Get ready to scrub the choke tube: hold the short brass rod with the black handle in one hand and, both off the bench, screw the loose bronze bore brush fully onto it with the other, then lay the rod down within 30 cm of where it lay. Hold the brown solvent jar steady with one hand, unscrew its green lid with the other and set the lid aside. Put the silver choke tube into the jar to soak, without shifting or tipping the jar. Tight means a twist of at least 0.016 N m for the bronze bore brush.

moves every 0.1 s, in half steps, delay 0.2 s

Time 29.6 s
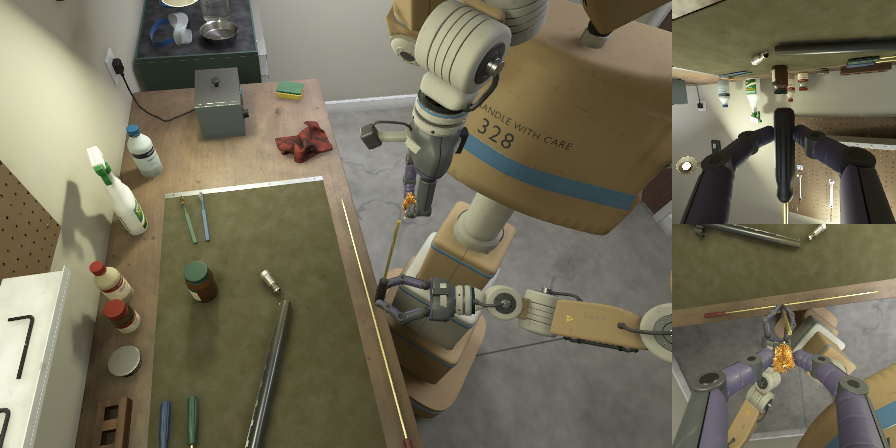C554 R532607343500600501498499600016t500483645i500516646e527537401 L533687343404525515485500401013t500515645i500486646e640639308

R500500504
hold
hold
R500498504
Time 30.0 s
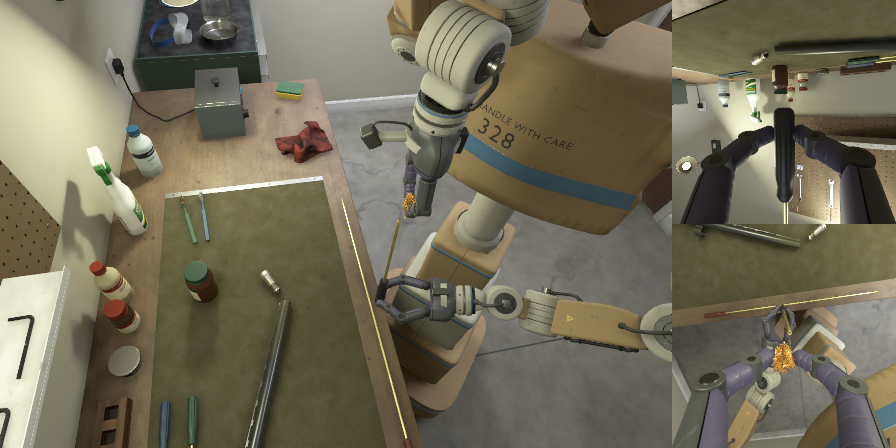C554 R532608343500600501498499600016t500483645i500516646e527537401 L533687343404525515485500401013t500515645i500486646e640639308

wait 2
R499504508498500500500
R497510512496500498500
R495512512496500496500
R493512514496500496500
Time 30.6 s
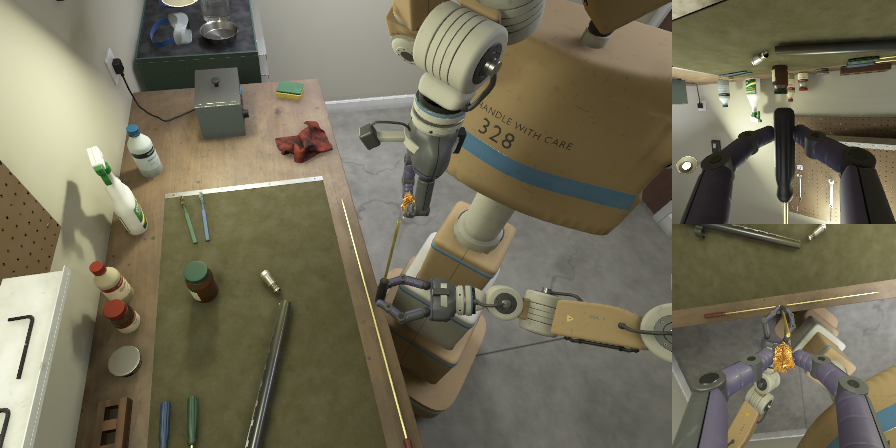C554 R531609344500600499498501600016t500483645i500516646e524537402 L533687343404525515485500401013t500515645i500486646e640639308

R497510510
R500508506498500500500
R502506504
R502506502
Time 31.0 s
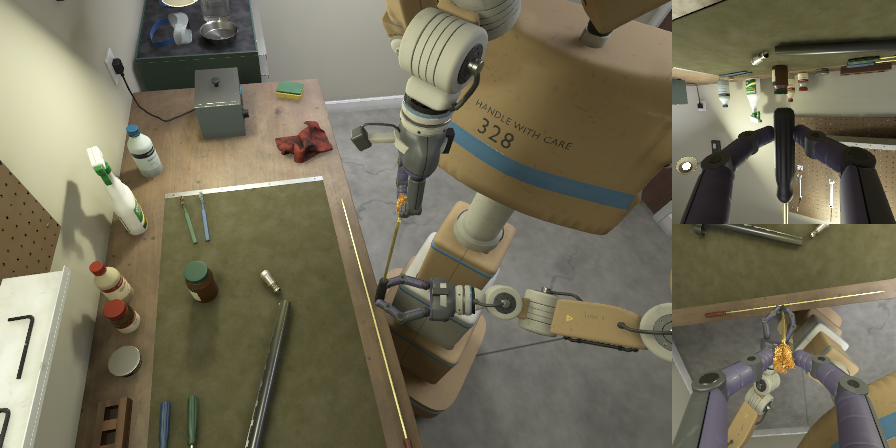C554 R530612346502600497498503600016t500483645i500516646e518539404 L533687343404525515485500401013t500515645i500486646e640639308

R502506502
R502506502500508500500
R502502504500542498500
R502500504502578498500e498506494
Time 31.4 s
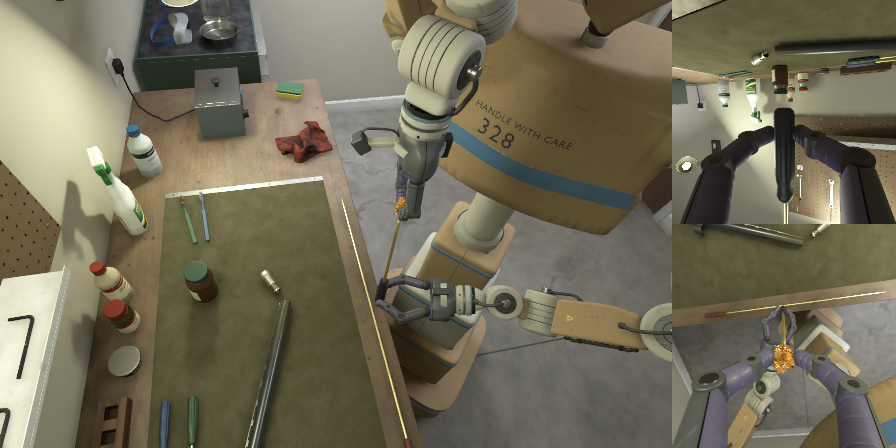C554 R530613346502600497500503600016t500483645i500516646e517539404 L533687343404526515485500401013t500516645i500486646e640639308

R500500502502596498500e504502494
R502498502502600498500e504502496
R502498504502600498500e502502496
R502498504502600498500e502504494
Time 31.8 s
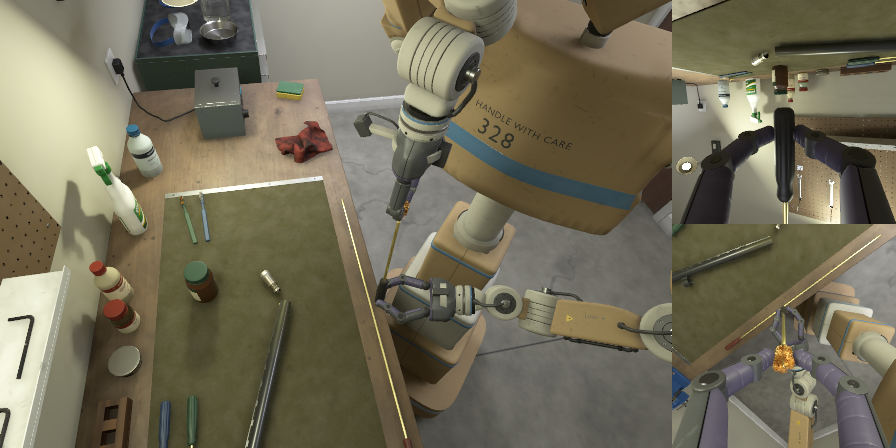C554 R530613346502600497561501579016t500483645i500516646e517540404 L533687343404525515485500401013t500516645i500486646e640639308

R502500502502598498500e502502496
R502500502502600498500e502502496
R502500502502600498500e502502496
R502500502502598496500e502502496
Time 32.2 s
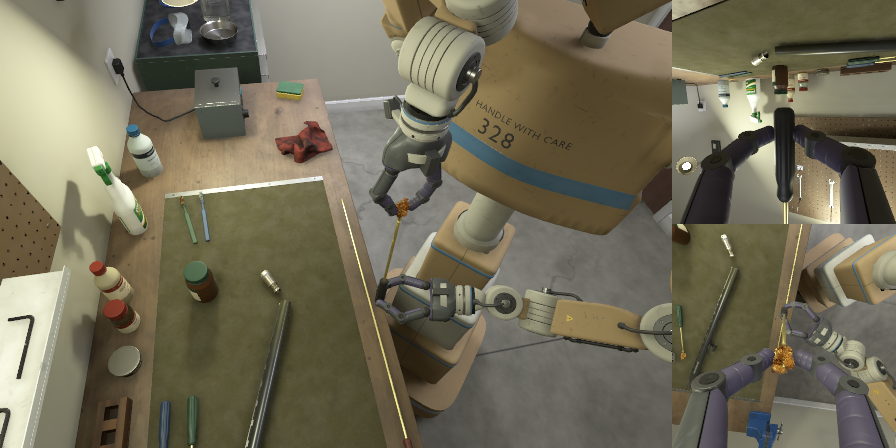C554 R530613346501600497599499515016t500483645i500516646e517540404 L533687343404525515485500401013t500516645i500486646e640639308

R502498504502600496500
R502498504502602498500e500502496
R500500504502600498500e504500498
R502500504502600498500e504502498
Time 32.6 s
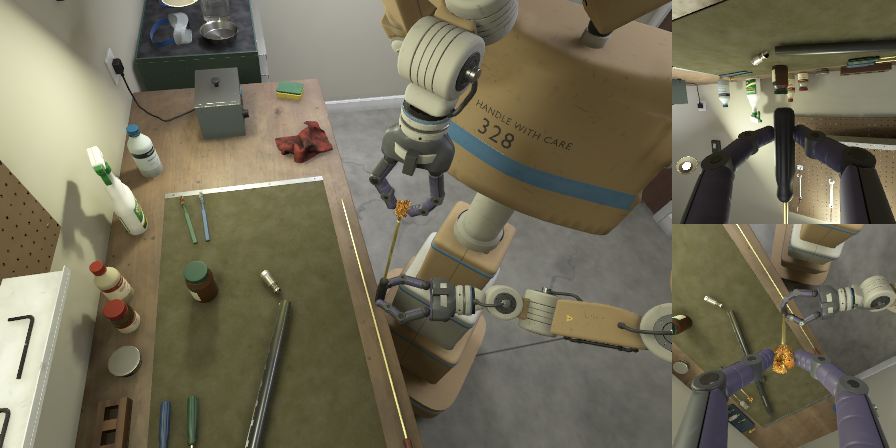C554 R530613346502600497582497443016t500483645i500516646e517540403 L533687343404525515485500401013t500515645i500486646e640639308

R502498502502602498500e502502496
R502498502502600498500e500502494
R502500502502598498500e500502496
R502500504502598498500
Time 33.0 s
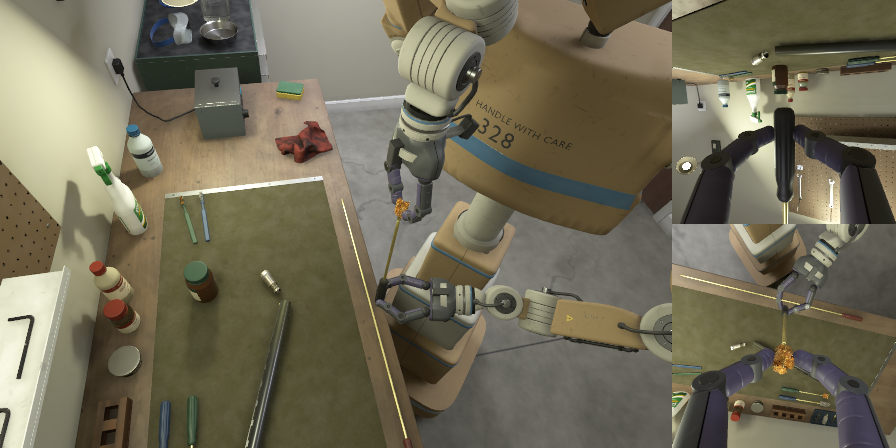C554 R530613346502600497520497402016t500483645i500516646e517540403 L533687343404525515485500401013t500515645i500486646e640639308

R502498504502600498500e493510492
R500498502500592498500e500504498
R500496504500558498500
R502494504
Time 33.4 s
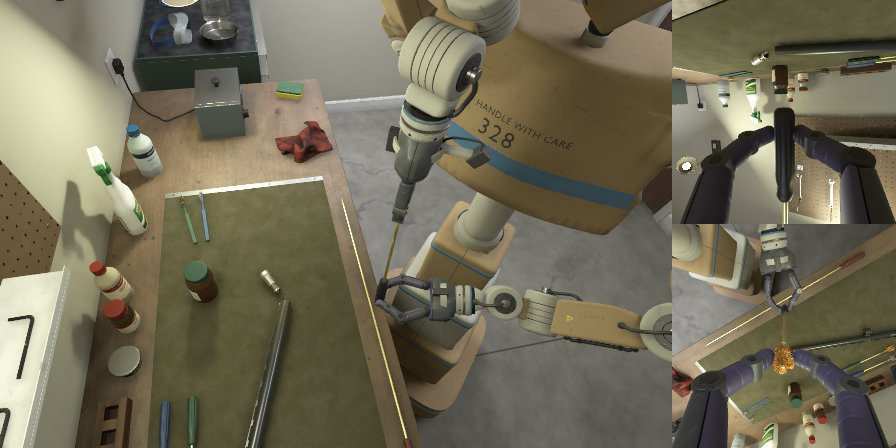C554 R530613346501600497449498414016t500483645i500516646e516541403 L533687343404525515485500401013t500515645i500486646e640639308

R502494504
R502492504500500500500
hold
hold
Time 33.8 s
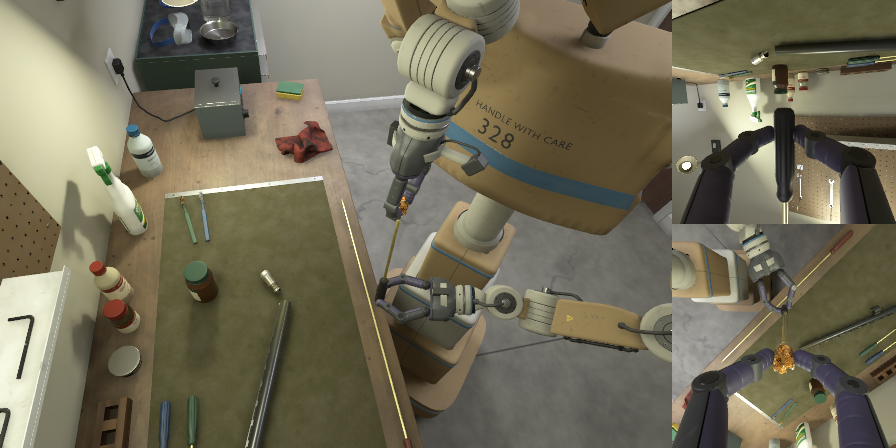C554 R530613346502600497442499418016t500483645i500516646e516540403 L533687343404525515485500401013t500515645i500486646e640639308

R502496502
hold
Rt500506498i500491497
Rt500502499i500497499
Rt500499500i500501500
Rt500497500i500503500
Rt500495500i500505500
Rt500494500i500506500
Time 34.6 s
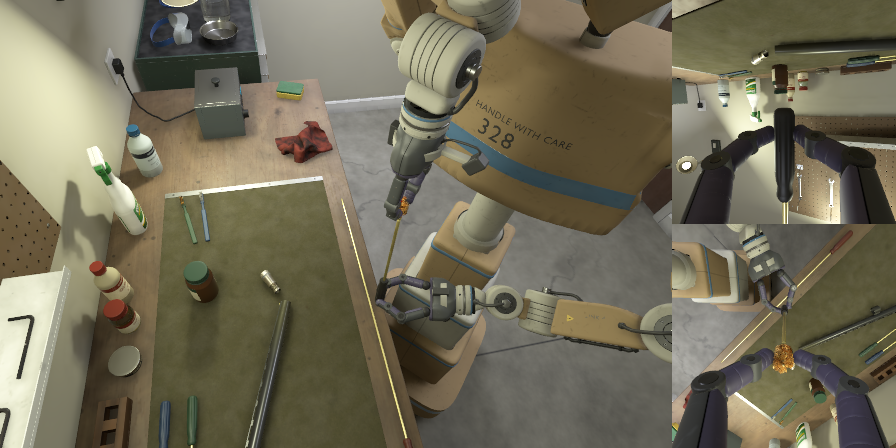C554 R530612346502600497442499418019t500482646i500517647e517540403 L533687343404525515485500401013t500515645i500486646e640639308

Rt500497500
hold
R502498504500494500500i500501500
R502498504500458502500
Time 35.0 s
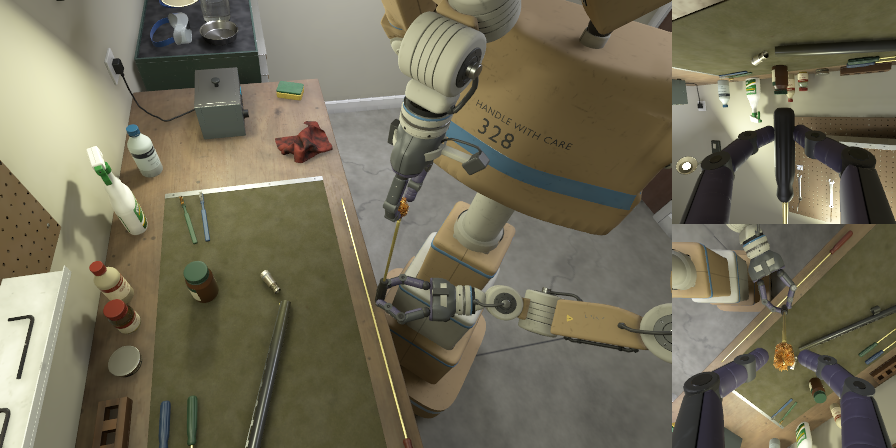C554 R530612346502600497442499418030t500476646i500523647e517540403 L533687343404525515485500401013t500515645i500486646e640639308

R502498502498418502500e516488507
R502498502498398502500
R502498504498396504500
R502498504498398502500
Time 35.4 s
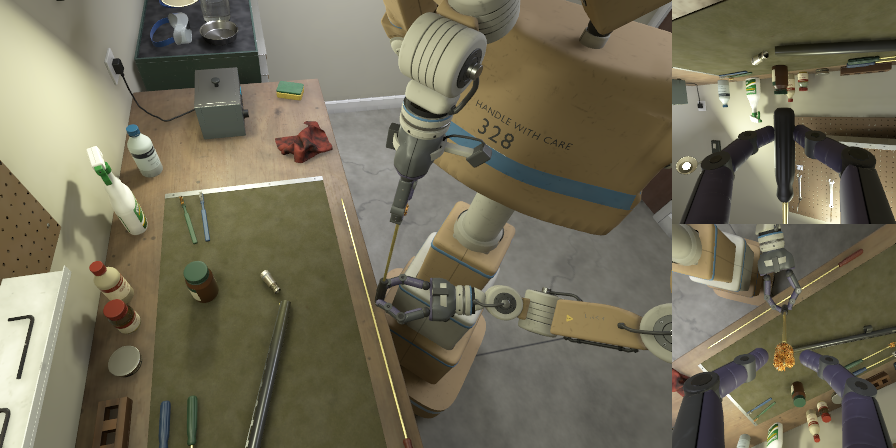C554 R530612346502600497481498402030t500477646i500523647e519538405 L533687343404525515485500401013t500515645i500486646e640639308

R500498504498398502500
R500498502498396502500
R502498502498398502500
R502496504496398502500e502498498
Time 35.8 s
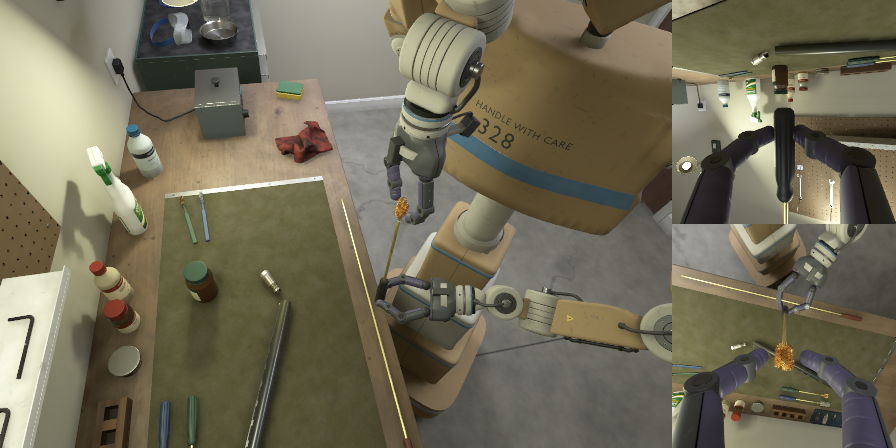C554 R530612346502600498556497417030t500477646i500523647e522536407 L533687343404525515485500401013t500515645i500486646e640639308

R502498504496398502500e496504494
R502498502498396504500e497504492
R502498502498396504500
R502498502498394502500e502502496
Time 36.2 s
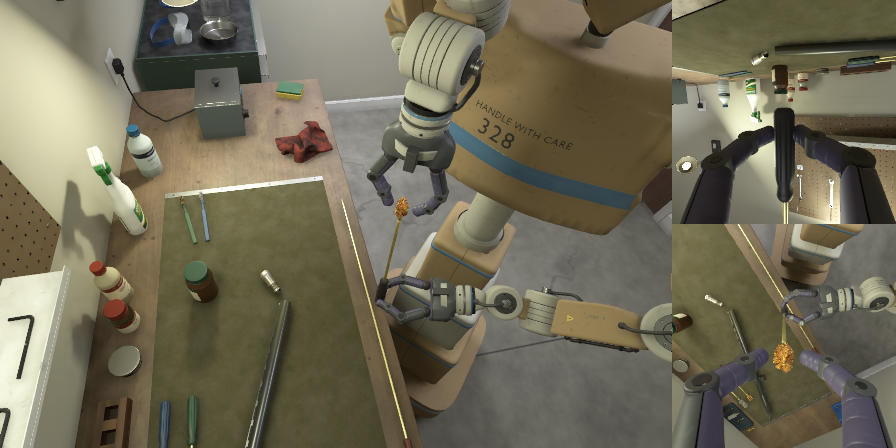C554 R530612346502600497598497479030t500477646i500523647e522536407 L533687343404525515485500401013t500515645i500486646e640639308

R502498504498396502500e500506494
R502498504498398504500e500504496
R500498504498396504500
R502498502498396502500e502500496
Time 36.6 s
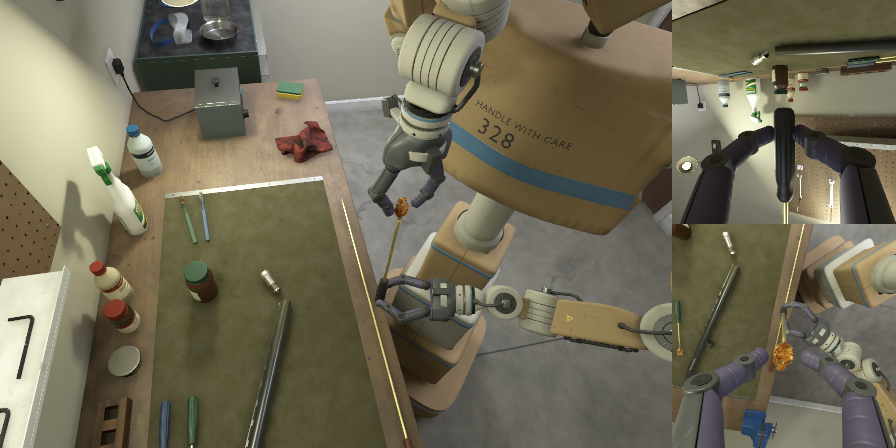C554 R530612346502600497584500554030t500477646i500523647e522536407 L533687343404525515485500401013t500515645i500486646e640639308

R502496502498398502500e498504494
R502498502496398502500e500504496
R502498504498398504500e500504496
R502498504498396504500
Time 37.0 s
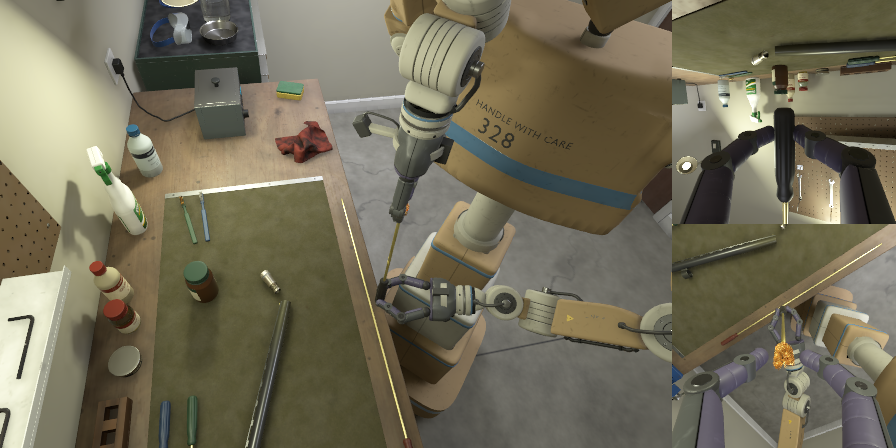C554 R530612346502600497521502598030t500477646i500523647e522535407 L533687343404525515485500401013t500515645i500486646e640639308

R502498502498398502500e502500496
R502498504498398502500e498504494
R502498504498398502500e498504494
R500498502498396502500
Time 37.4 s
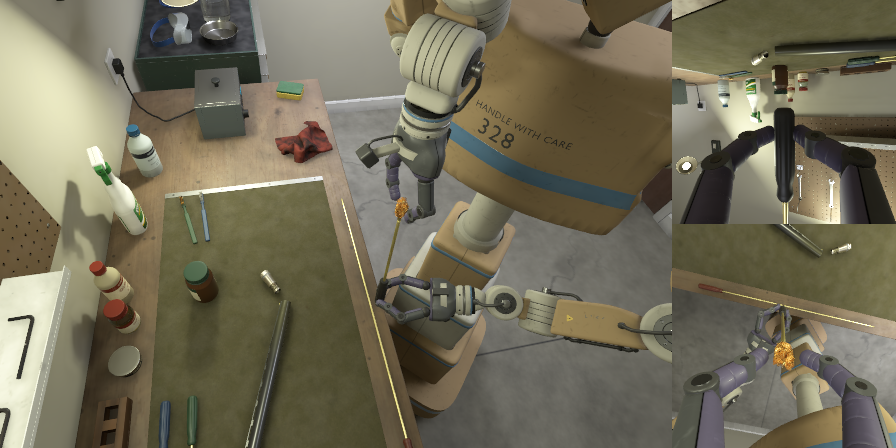C554 R530612346502600498446503584030t500477646i500523647e522535407 L533687343404525515485500401013t500515645i500486646e640639308

R500496502496398502500e502502498
R502496504496398502500e496504494
R502498504498398504500
R502498502498396504500
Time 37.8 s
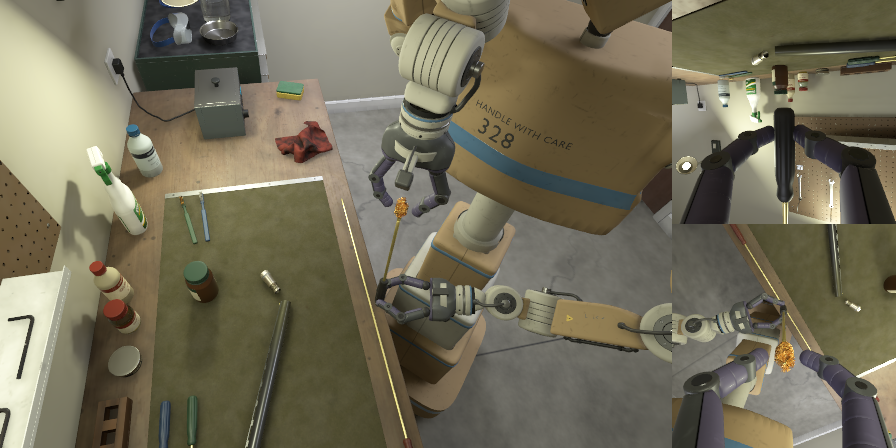C554 R530612346502600497402503522030t500477646i500523647e522535408 L533687343404525515485500401013t500515645i500486646e640639308

R502498504498402502500
R502498504498440500500
R500498502500480500500
hold
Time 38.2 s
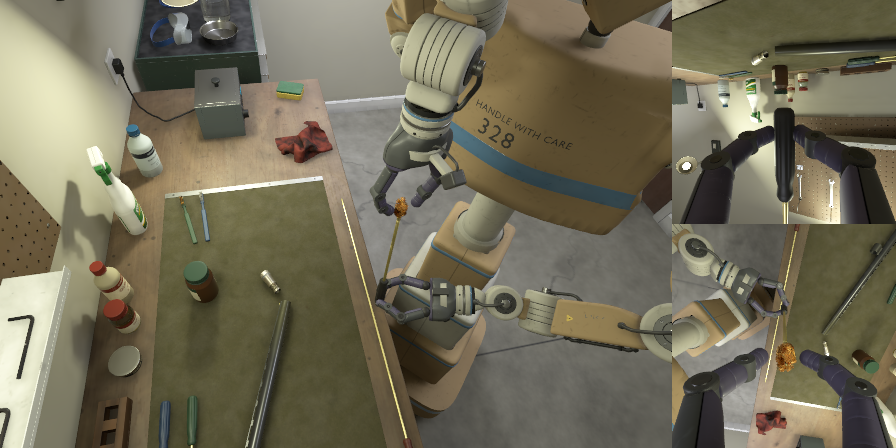C554 R530612346502600497413500451030t500477646i500523647e525533409 L533687343404525515485500401013t500515645i500486646e640639308

hold
Rt500504500i500494499
hold
Rt500504500i500495500
